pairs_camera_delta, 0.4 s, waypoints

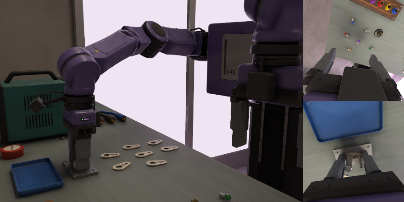R -166 136 682, -4 98 17, -49 -16 85, 49. L 177 69 448, 1 98 19, -63 -15 76, 94. Camera 285, -1 -98 -19

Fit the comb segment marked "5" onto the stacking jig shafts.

R: position x=+0 y=+1 z=+0 rotation rx=+0.0 ry=-0.5 rz=-0.1 grip=+11 | L: position x=+0 y=+0 z=+0 rotation rx=+0.0 ry=+0.0 rz=+0.0
